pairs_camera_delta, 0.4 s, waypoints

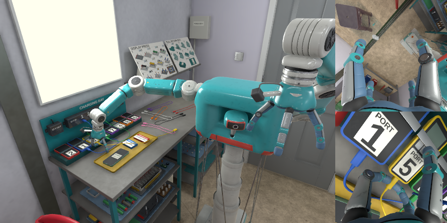R -423 204 1250, -16 83 53, 60 -35 72, 4, tips 0 -8 110, 83 0 118, 0 9 110, -82 0 118. L 268 54 474, 1 91 42, -84 -23 50, 126, tips 0 73 123, 73 0 123, 0 -73 123, -73 0 123. Base. Camera 741, -2 -91 -42

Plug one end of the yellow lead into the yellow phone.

R: position x=-10 y=-4 z=+8 rotation rx=+0.4 ry=+0.3 rz=+0.5 grip=-4 thumb thumb_x=+0 thumb_y=+22 thumb_z=-24 index index_x=-5 index_y=+0 index_z=+3 middle middle_x=+0 middle_y=-31 middle_z=-40 ring ring_x=+4 ring_y=+0 ring_z=+2 | L: position x=-2 y=-1 z=+1 rotation rx=-0.1 ry=+0.0 rz=-0.1 middle middle_x=+0 middle_y=+0 middle_z=+0 | base forward=+0 left=+0 turn_left=+0.0
